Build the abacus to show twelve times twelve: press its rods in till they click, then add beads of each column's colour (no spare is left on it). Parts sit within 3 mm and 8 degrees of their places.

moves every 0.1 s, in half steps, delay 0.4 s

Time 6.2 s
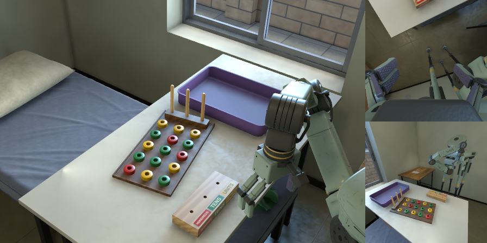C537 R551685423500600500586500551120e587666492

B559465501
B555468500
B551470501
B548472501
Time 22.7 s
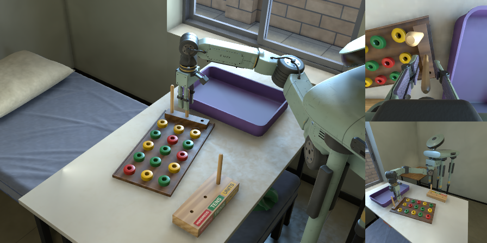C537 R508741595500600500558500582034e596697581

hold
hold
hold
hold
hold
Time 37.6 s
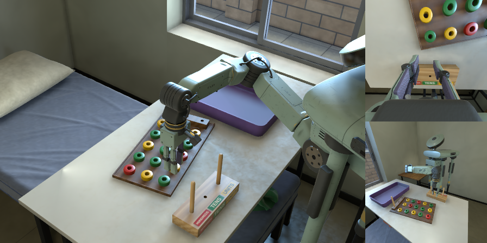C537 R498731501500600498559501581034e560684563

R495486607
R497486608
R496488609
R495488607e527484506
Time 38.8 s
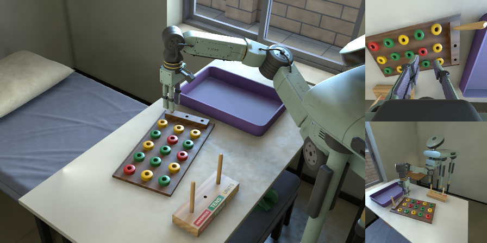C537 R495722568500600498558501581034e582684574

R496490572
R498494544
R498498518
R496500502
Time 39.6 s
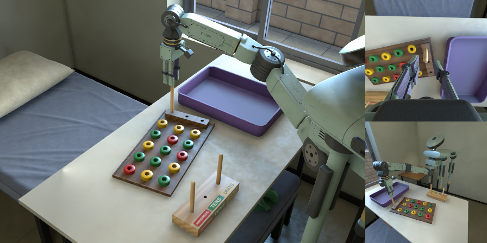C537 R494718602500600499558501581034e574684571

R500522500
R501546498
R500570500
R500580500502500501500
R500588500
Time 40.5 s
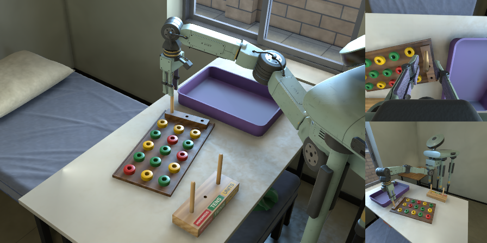C537 R493729601500600500558500581034e577690574

hold
R500500500
hold
R500500500500500500466
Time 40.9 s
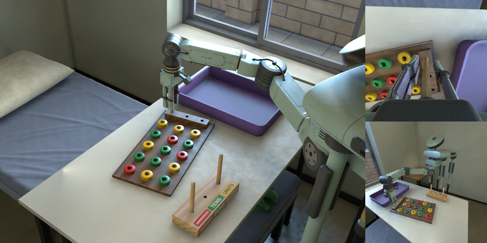C537 R493746601500600501558500581034e580697577

hold
hold
hold
hold
hold
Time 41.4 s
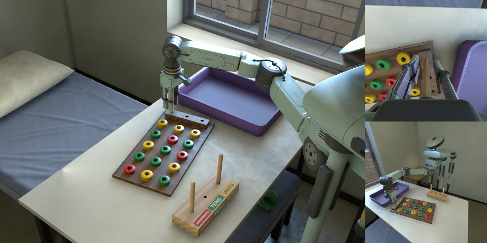C537 R493747602500600501558500581034e580698577

hold
hold
hold
hold
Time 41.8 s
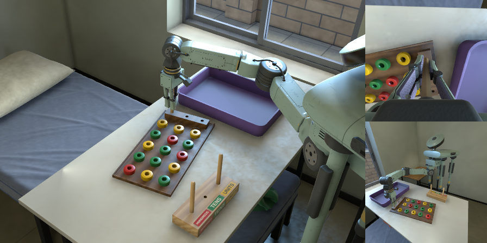C537 R493747602500600501558500581012e580698577

R500498500
R500478500
R501452498
R503436495
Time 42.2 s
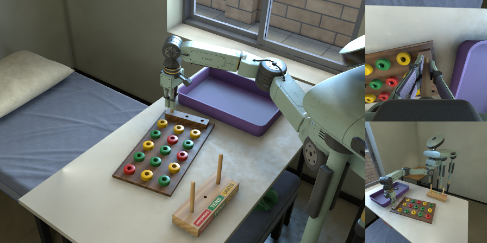C537 R493747602500600501558500581011e580698577

R510430488
R533450464
R554472440498500499500
R560490422
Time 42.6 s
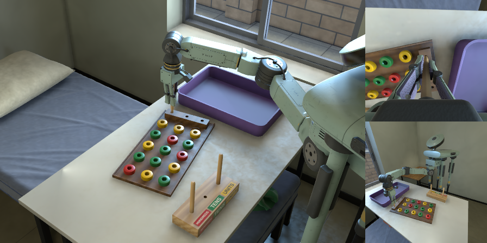C537 R493741601499600501558500581011e580695577

R557498408
R541502400
R528502392
R518502392
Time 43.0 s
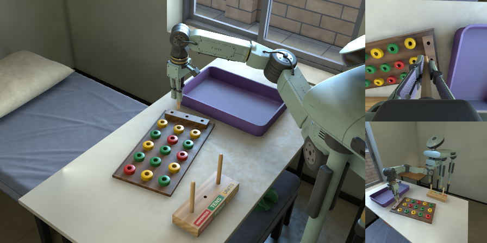C537 R501731592499600501558499581011e587690578

R516502388
R516500391
R516500388
R514502390
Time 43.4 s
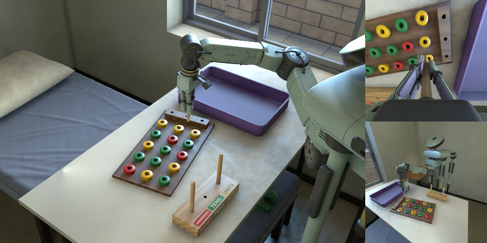C537 R509731571499600501558499582011e598688580

R514502390
R514502390
R516500388
R514502390
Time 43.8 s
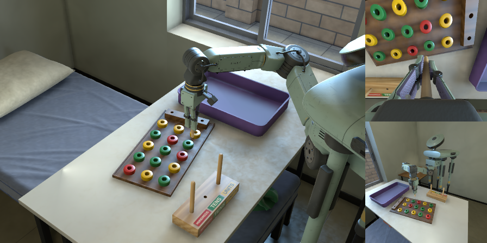C537 R513731547500600501558500581011e597686579

R513502392
R516502388
R516500388e436492473
R514500390e426506471
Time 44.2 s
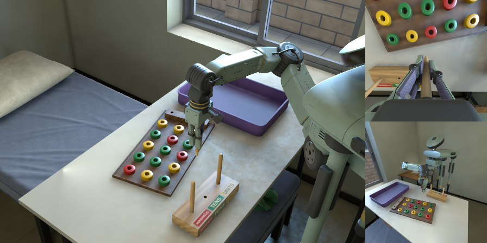C537 R516732524500600501558499581011e590682576

R513504396
R509518427
R506530461
R502524487
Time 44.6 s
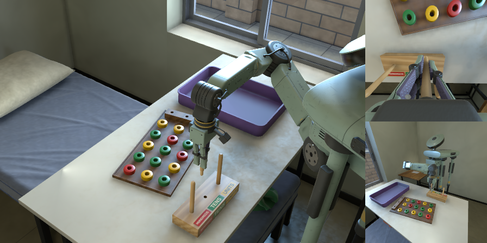C537 R520732501500600501558500581011e578679571

hold
hold
hold
hold
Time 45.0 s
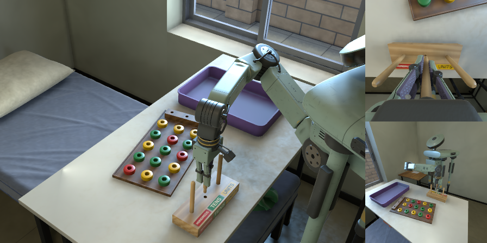C537 R521736487500600500558500582011e567679565

R500500500
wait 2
R501502498
R504506498
R504510498
R503510499
R501510498
R501510498
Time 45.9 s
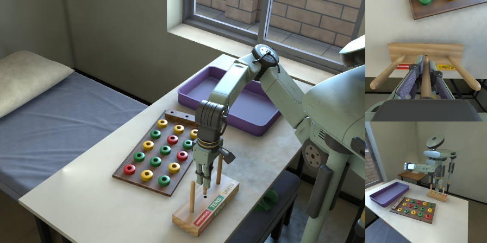C537 R521737487500600500558500581011e567679565

R500512500
R500512500
R500516500
R500522500
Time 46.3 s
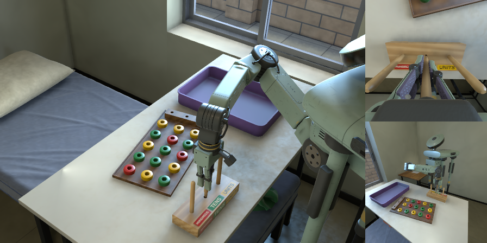C537 R522739487500600500558500581011e566680565

R500500500
hold
hold
hold
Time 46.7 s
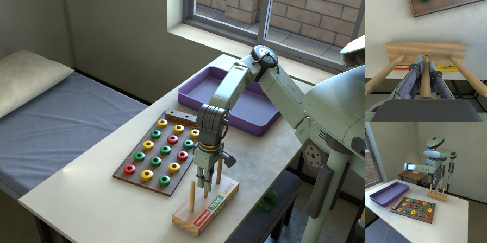C537 R522740486500600500558500581011e566680565

R500500500
hold
hold
R502502501
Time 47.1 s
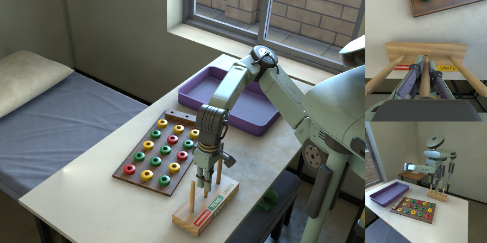C537 R522740486500600500558500581011e566680565

R502504501
R500506500
hold
hold
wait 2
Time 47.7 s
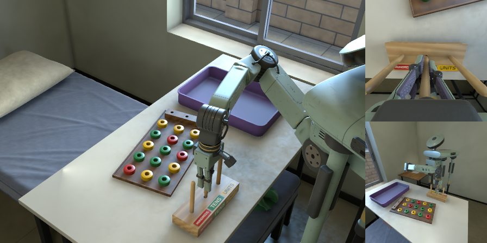C537 R522740486499600500558501581011e566680566

R501506503
hold
R503506499
hold
R501506498
hold
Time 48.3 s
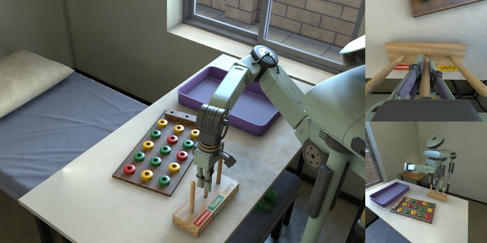C537 R522740486500600500558500581011e566680565

R498506499
hold
R497506501
hold
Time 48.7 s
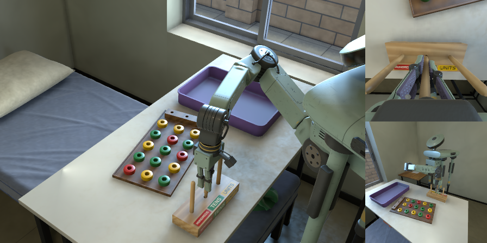C537 R522740486499600500558500581011e566680565

R496506502
R499506504
hold
R502506504
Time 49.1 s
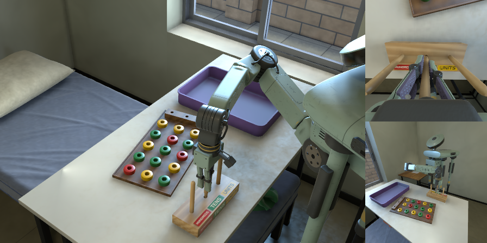C537 R522740486500600500558500582011e566680565

R502506504
R505506503
hold
R504506501
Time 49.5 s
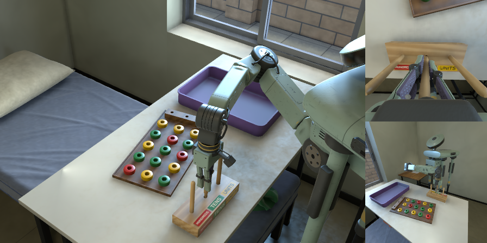C537 R522740487500600499558501582011e567681566

R506506499
R507506497
R505506496
R501506496
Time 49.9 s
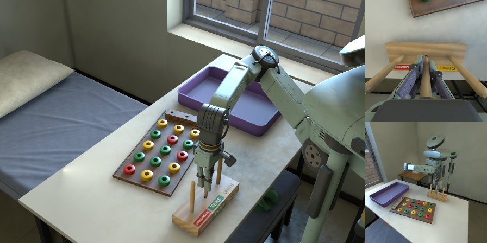C537 R522740487499600499558501581011e567681566

hold
R497506498
R495506497
R493506496
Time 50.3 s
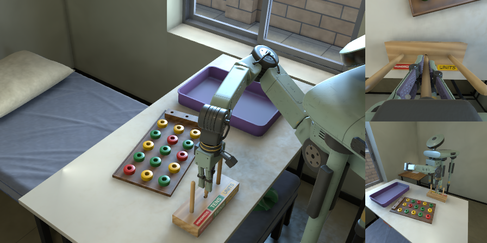C537 R523740486499600500558501581011e567680566

R494506498
R493506500
R497504498
R502504497
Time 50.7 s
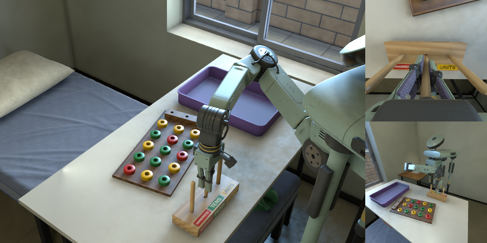C537 R523740486500600501558499581011e566680565

hold
R501506498
hold
R501508498
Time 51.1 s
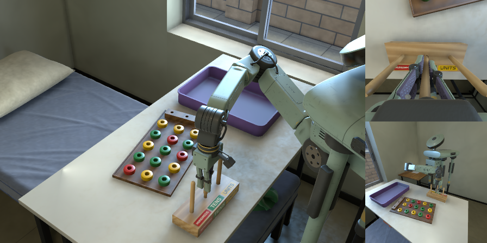C537 R522740486501600501558499581011e565680565

R500510500500500500500
hold
R500508500503500499500
R500506500
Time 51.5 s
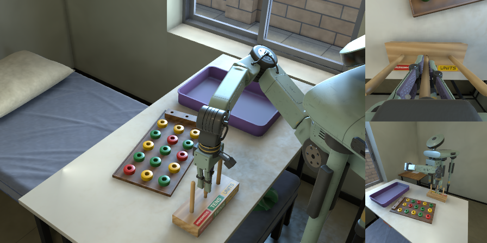C537 R522740486500600501558500581011e566680565

R500508500
R500510500
R500514500
R500514500
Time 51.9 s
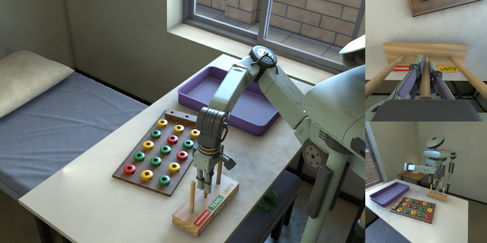C537 R522741486500600501558499581011e565680565

R500514500
R500514500
R500516500
R500518500
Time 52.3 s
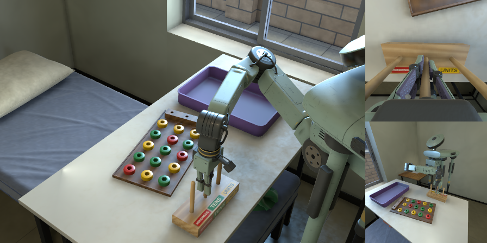C537 R522743486500600502558498581011e565681565

R500518500
hold
R501518503
hold
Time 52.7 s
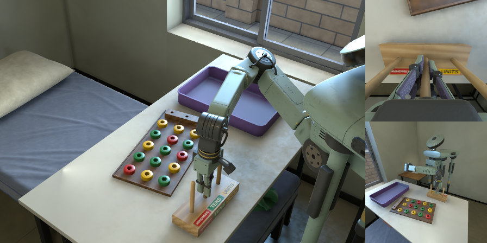C537 R522745486500600502558498581011e564682565

hold
R499502502500500500500
hold
hold
hold
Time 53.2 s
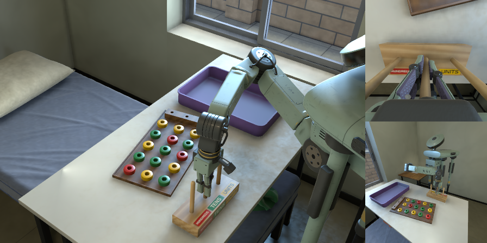C537 R522745486499600502558499581011e565682565

hold
R498500499
R498498499
R498496499
hold
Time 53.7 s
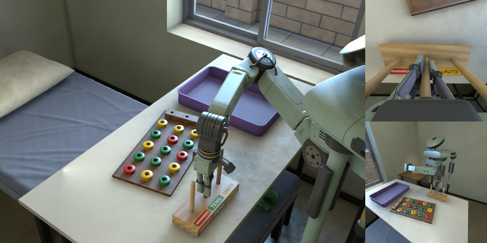C537 R522745486500600501558499581011e565682565

R500494500
hold
R500496500
hold
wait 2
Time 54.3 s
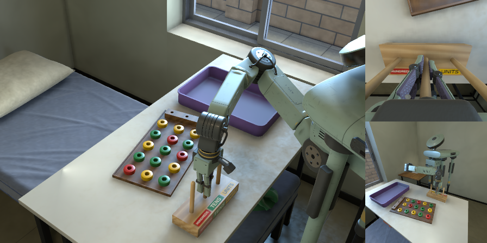C537 R522745486499600502558499581011e565682565

R500500500
hold
hold
hold
R500500500500500500500
hold
hold
hold
R500500500500500500539
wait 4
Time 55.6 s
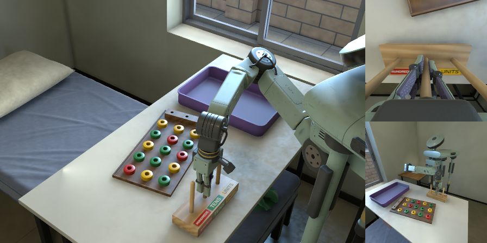C537 R522745487499600501558499581011e565682565

hold
hold
hold
R497496501
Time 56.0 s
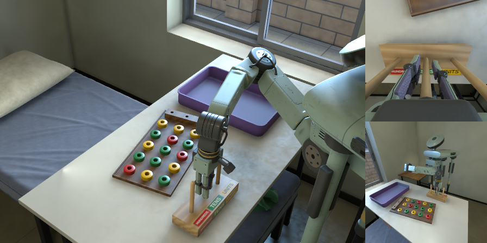C537 R522745487499600501558499581032e565682565

R487480508
R476468522501500498500
R467468547499500494500
R462482569494500491500
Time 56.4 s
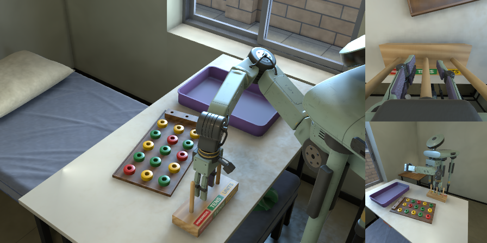C537 R522745487499600501558499581050e565682565

R467502584490500489500
R472518591490500486500
R476524592489500483500
R478524593489500483500
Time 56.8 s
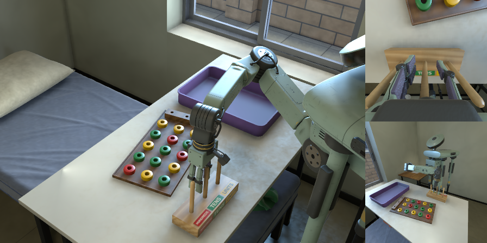C537 R518741490500600501558499582050e567682566

R479524591490500486500
R477522590490500486500
R476524592491500485500e503504502
R479522584492500487500e499488497
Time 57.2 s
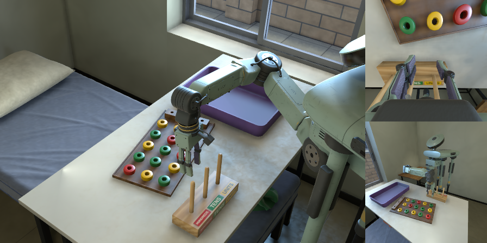C537 R511742511511599493558499582050e573690572

R483516566494500491500e493492496
R488510545495500492500e492492495
R493506522e493492496
hold
